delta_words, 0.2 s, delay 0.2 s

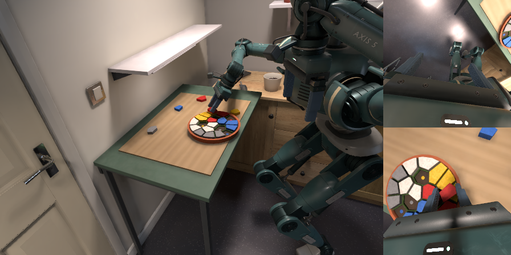R 44 552 987, -55 83 -7, -13 0 99, 40. L 225 279 485, 0 100 0, -6 0 100, 110. Base. Camera 626, -5 55 83, 100 10 0

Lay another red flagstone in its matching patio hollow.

R right 16 down 2 near 31 ccw 11 tipright 1 close 6 L right 0 B500500500
